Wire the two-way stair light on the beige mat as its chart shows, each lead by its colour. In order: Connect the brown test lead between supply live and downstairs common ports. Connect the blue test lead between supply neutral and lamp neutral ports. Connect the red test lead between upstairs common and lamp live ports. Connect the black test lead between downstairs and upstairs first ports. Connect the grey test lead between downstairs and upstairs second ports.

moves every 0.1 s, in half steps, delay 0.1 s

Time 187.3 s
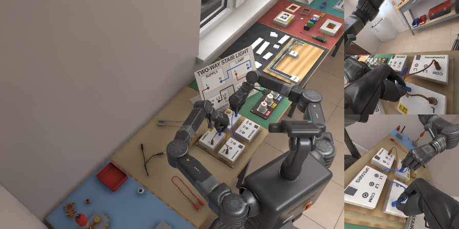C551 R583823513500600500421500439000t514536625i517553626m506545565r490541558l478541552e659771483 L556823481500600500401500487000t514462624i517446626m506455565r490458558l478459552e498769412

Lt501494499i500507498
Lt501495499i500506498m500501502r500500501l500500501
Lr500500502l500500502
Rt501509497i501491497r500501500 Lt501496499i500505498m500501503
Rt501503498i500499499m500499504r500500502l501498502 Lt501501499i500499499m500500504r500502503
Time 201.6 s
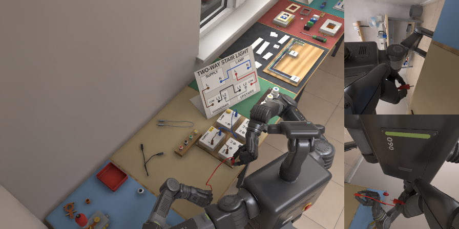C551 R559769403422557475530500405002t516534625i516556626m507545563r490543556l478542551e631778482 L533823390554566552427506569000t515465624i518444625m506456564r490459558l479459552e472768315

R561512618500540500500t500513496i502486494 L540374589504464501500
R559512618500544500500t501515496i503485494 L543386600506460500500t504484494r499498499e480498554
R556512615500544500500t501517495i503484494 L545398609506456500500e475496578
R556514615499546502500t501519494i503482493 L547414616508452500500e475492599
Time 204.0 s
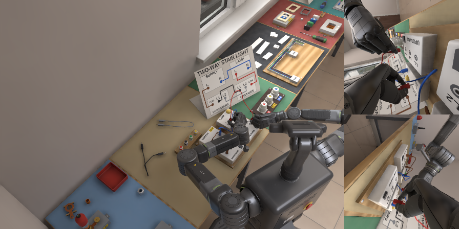C551 R603823496448553567421498439002t517533625i517555626m507545563r490543556l478542551e711768449 L572823497448553567421500439001t518465624i518444625m506455563r490457556l478459551e509790413

R496498499
hold
hold
hold
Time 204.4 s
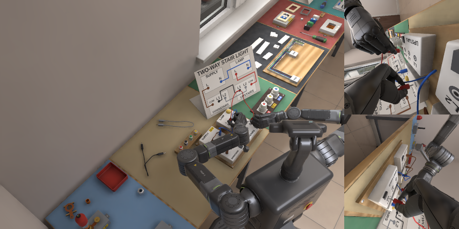C551 R603823496448553567421498439002t517533625i516555626m507545563r490543556l478542551e711768449 L573823497448553567421500439001t515466624i516445625m506455562r490457556l478459551e509790413

hold
hold
L497498497
hold
L497498497
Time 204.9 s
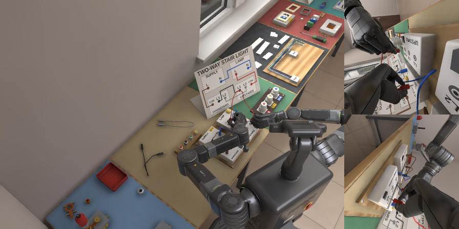C551 R602823496448553567421498439002t517533625i516555626m507545563r490543556l478542551e711768449 L572823497448553567421500439001t515466624i516445625m506455562r490457556l478459551e509790413

hold
hold
R495498496504500493500 L498500499501500498500
R493500494506500485500 L498504499502500494500
R491500495507500483500t500510497i502491497l501500501 L498504501
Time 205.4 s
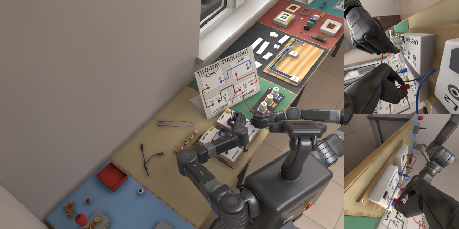C551 R602823496449553567421501439002t517533625i516555626m507545563r490543556l478542551e711768449 L572823497449553567421501439001t515466624i516445625m506455562r490457556l478459551e509791413

R494502498505500489500 L498504499501500496500
R496502499 L500502500
R499504498 L501504498
R499504498 L501504498
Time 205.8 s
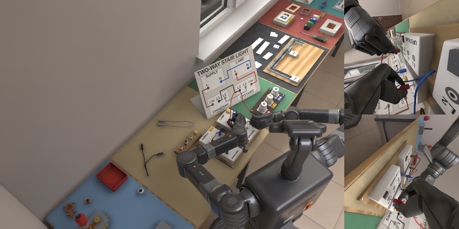C551 R602824496452555569421508439002t517533625i517556626m507545563r490543556l478542551e710769450 L572825498450554567421503439001t515466624i516445625m506455562r490457556l478459551e508792412

R499504498 L499504498
R499506498 L499504498
R499508498 L498508499
R498510499 L498512499
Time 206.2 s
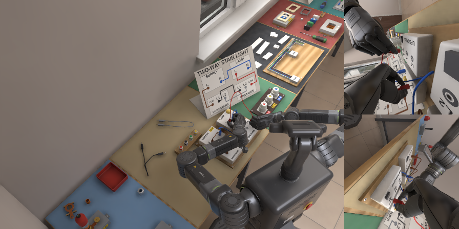C551 R602825496452555569421508439002t517533625i517556626m507545563r490543556l478542551e710769450 L572826498450554568421503439001t515466624i516445625m506455562r490457556l478459551e509793412

R498514499t500511497i501490497 L498514499
R498518501t501513496i501488495 L498518499
Rt503514496i502486495
Rt504516495i503484494 L496510499498500499500
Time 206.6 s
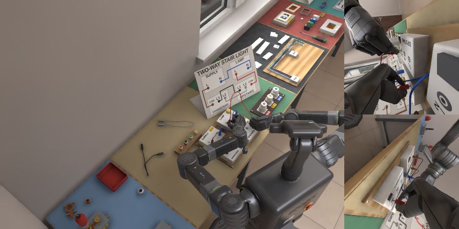C551 R602828496452554569421508439002t515534625i516556626m507545563r490543556l478542551e709771450 L572828498450554568421503439001t513466624i516445625m506455562r490457556l478459551e509794412

Rt504518494i503483493
Rt504519493i503481492
hold
Rt505519493l500500499
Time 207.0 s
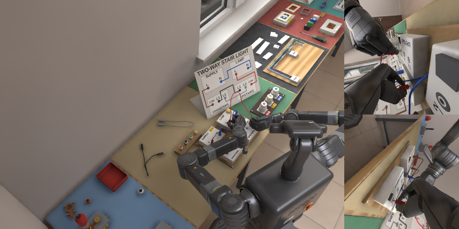C551 R602828496452554569421508439001t515534624i516556626m507545563r490543556l478542551e709771451 L572828498450554568421503439001t513466624i516445625m506455562r490457556l478459551e509794411

hold
hold
R498506499495500503500t505523492i504477490
R499506502491500508500t506524491i505476489
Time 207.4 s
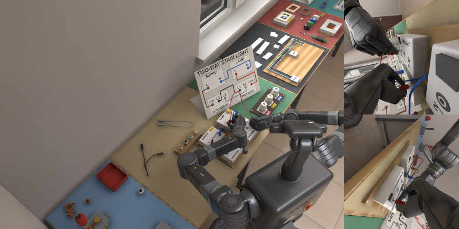C551 R602828496452554569421508439001t515534624i516556626m507545563r490543556l478542551e709771451 L572828498450554568421503439001t513466624i516445625m506455562r490457556l478459551e509794411

R501510502e502500499
R501512504497500503500e499500502
R497508503
hold
